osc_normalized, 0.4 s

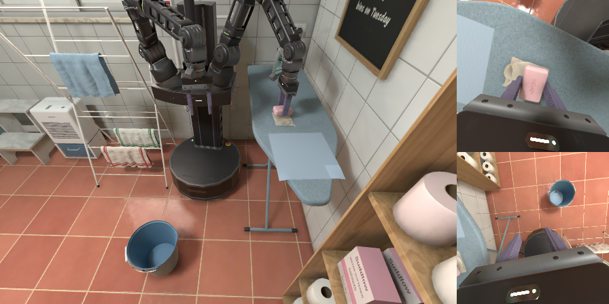R 461 159 1005, 10 3 -99, 26 -97 0, 60. L 267 500 922, 1 1 -100, -95 -30 -1, 53. Camera 1143 380 1467, -71 -11 -70, -16 99 -1

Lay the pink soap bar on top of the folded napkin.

[0.000, 0.000, 0.000, 0.000, 0.000, 0.000, -0.09, -0.016, -0.007, -0.097, -0.002, 0.002, 0.056, 0.11]
